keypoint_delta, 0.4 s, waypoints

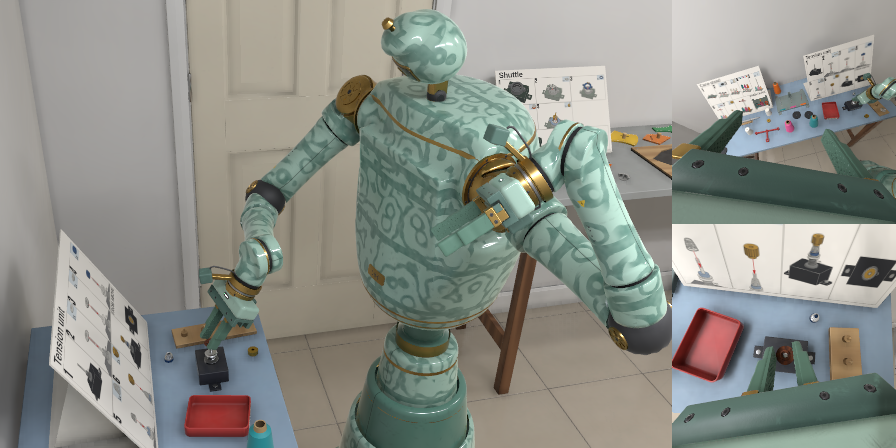R -208 986 1210, -48 86 -18, -54 -13 83, 24. L 175 535 892, -80 58 -17, 7 36 93, 110. Base. Camera 1075, 2 50 86, 100 -5 0

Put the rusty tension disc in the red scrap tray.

R507474516507498489512505482 L500500500 B500500500
